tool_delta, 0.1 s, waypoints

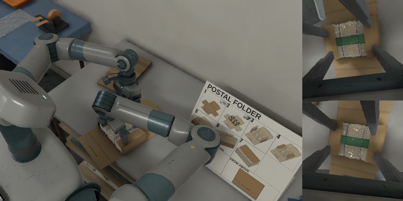R -155 1089 817, 1 95 32, 60 25 -76, 128. L -110 1095 875, -5 96 -27, -60 19 77, 114. Base. Camera 1167, -1 75 66, 100 1 0

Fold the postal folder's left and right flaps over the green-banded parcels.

R500503502501500500501 L496501516481500496501 B500500500
